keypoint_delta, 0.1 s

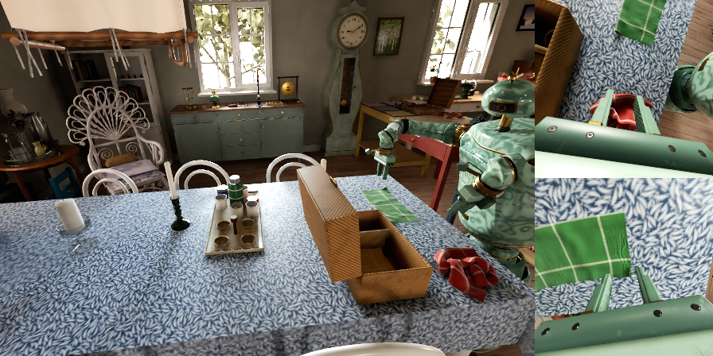R 579 590 1187, 1 100 -4, -13 4 99, 40. L 616 487 703, -9 91 41, 98 0 22, 34. Base. Camera 683, -1 44 90, 100 3 0

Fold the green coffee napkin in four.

R497506499500500500501500500 B500500500
